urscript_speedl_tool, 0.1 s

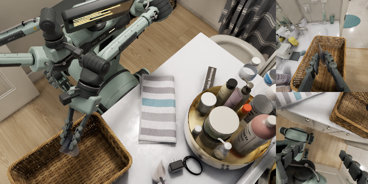R -244 845 502, 8 97 -22, -65 -12 -75, 116. L -197 773 238, -36 63 -69, -89 0 46, 18. Camera 1016, 1 89 46, 100 -1 0

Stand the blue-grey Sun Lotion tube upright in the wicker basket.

speedl(in_tool([0.000, 0.000, 0.000, 0.00, 0.00, 0.00]), a=5) # right
rq_move(0) # right
speedl(in_tool([-0.135, 0.030, 0.159, -0.04, 0.00, 0.04]), a=5) # left
rq_move(255) # left
